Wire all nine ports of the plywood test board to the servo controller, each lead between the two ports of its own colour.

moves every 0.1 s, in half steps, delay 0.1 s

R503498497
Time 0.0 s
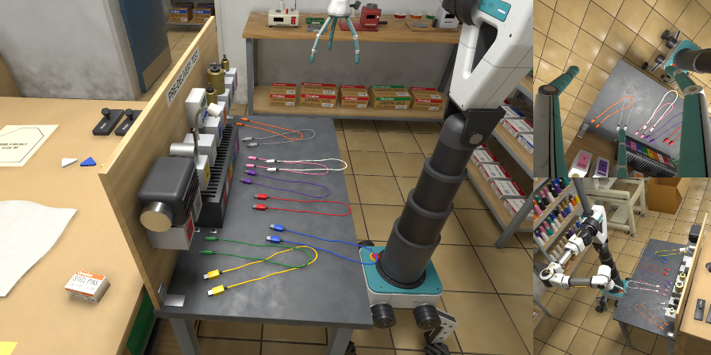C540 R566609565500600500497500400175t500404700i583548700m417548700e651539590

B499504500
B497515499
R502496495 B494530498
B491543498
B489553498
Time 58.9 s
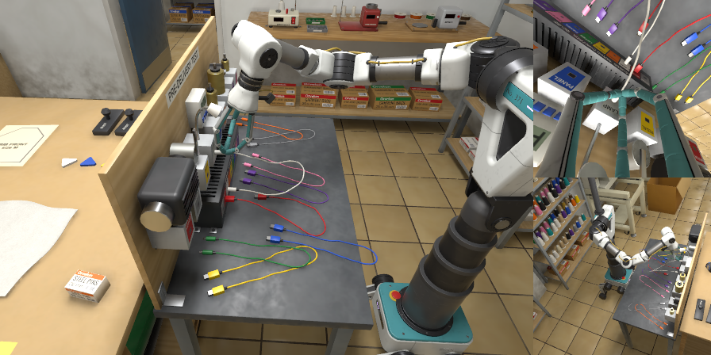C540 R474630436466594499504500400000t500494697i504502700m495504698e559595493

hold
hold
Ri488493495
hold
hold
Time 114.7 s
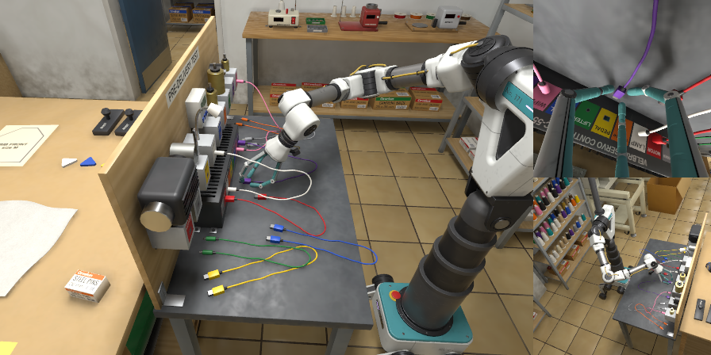C540 R488679461442582504493500400030t500476700i513510697m479512700e593617520

Rt500506500i501498503m505497500
R500504500t500506500i501498502m505497500
Rt500501500i505500502m505497500
Rt500501499m505497499
Rt500504499i503498501m502499499
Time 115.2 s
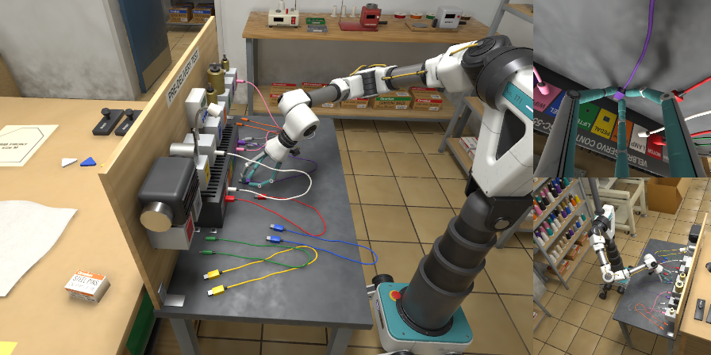C540 R488680461443582504493500400018t500482700i509509698m486508700e593617520

Rt500513496i492492497m512493495
Rt500522492i481486491m523487490
Rt500527489i473481486m530483485
Ri476481487m527484487
Rt500525490i484479489m522486490
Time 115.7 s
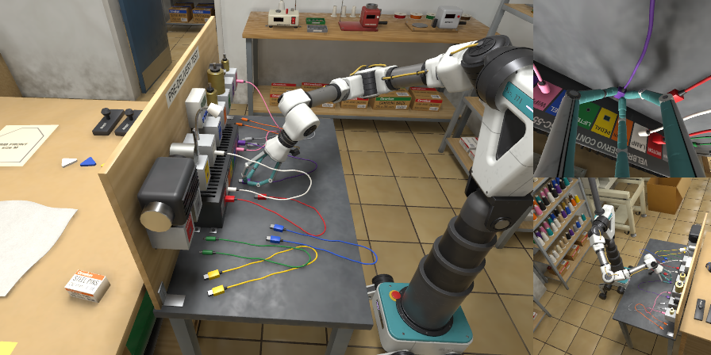C540 R487679461442581504493500400009t500485699i502509696m493505696e593617520

Rt500523491i484480489m521489491
Rt500518494i490486493m516495496
Rt500513496i497491497m510501499
Rt500507499i504494501m504504502
R501498497500500500500t500495502i511498505m492511506
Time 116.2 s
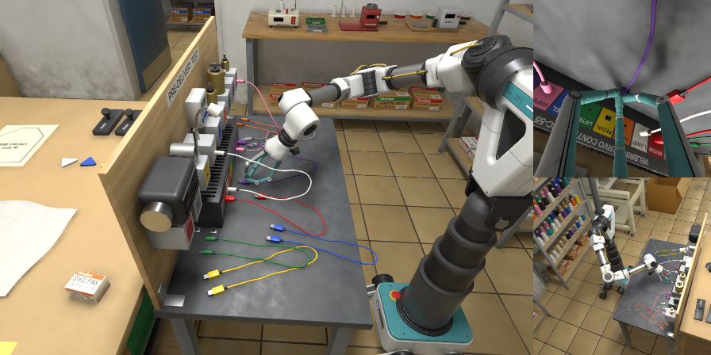C540 R487679461442581504493500400003t500489698i496506694m497495693e593617521

Ri509497505m492511506
Ri507496505
hold
Rt500505499i503497501m508498498
Rt500515495i492491494m520490492
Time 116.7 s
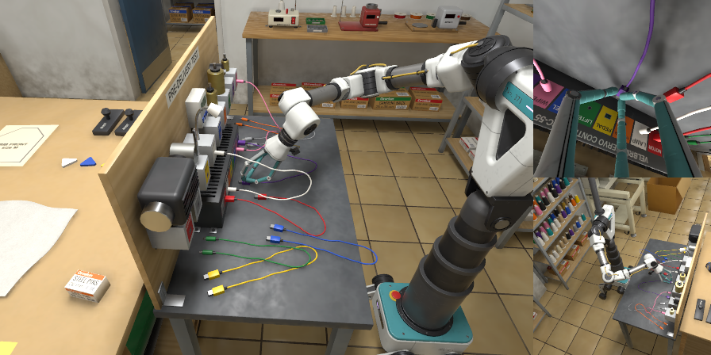C540 R487678461442581504493499400009t500485699i497502697m488506700e593617521

R502498499500500500500t500523491i481486488m530484486
Rt500517493i485491492m524487489
Rt500510496i493497497m514490493
Rt500500501i511505507m500496500
Rt500497501i514507508m496498501
